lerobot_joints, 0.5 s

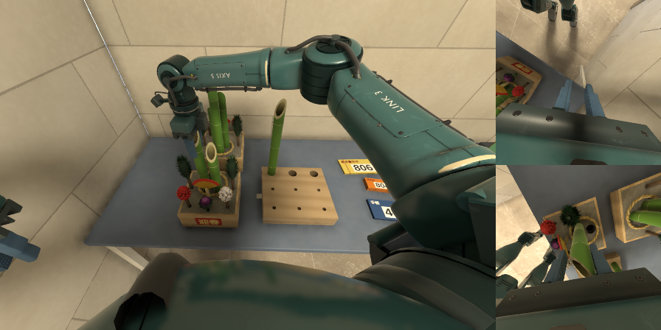R joints 99 12 -104 69 -78 82 -6, 544 -44 284, 0 0 -100, 87 -49 0, 43. L joints 102 71 -87 133 -77 97 -118, 320 259 345, 0 -1 -100, 1 100 -1, 24. Torso joints 488. Base. Head -22 46. Camera 104 -30 637, 64 -26 -72, -38 -93 0
{"right_j1.pos": 98.9, "right_j2.pos": 12.2, "right_j3.pos": -103.5, "right_j4.pos": 68.5, "right_j5.pos": -77.7, "right_j6.pos": 82.3, "right_j7.pos": -5.9, "right_grip.pos": 39, "left_j1.pos": 101.6, "left_j2.pos": 71.0, "left_j3.pos": -86.9, "left_j4.pos": 132.9, "left_j5.pos": -77.4, "left_j6.pos": 97.5, "left_j7.pos": -117.7, "left_grip.pos": 22, "t1.pos": 488.4, "forward.pos": 0.0, "left.pos": 0.0, "turn_left.pos": 0.0, "pan.pos": -22.0, "tilt.pos": 45.9}

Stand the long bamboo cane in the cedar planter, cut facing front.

{"right_j1.pos": 102.1, "right_j2.pos": 12.1, "right_j3.pos": -101.7, "right_j4.pos": 67.6, "right_j5.pos": -75.7, "right_j6.pos": 86.1, "right_j7.pos": -6.6, "right_grip.pos": 55, "left_j1.pos": 101.6, "left_j2.pos": 71.0, "left_j3.pos": -86.9, "left_j4.pos": 132.9, "left_j5.pos": -77.3, "left_j6.pos": 97.5, "left_j7.pos": -117.6, "left_grip.pos": 22, "t1.pos": 488.5, "forward.pos": 0.0, "left.pos": 0.1, "turn_left.pos": 0.0, "pan.pos": -22.0, "tilt.pos": 45.9}
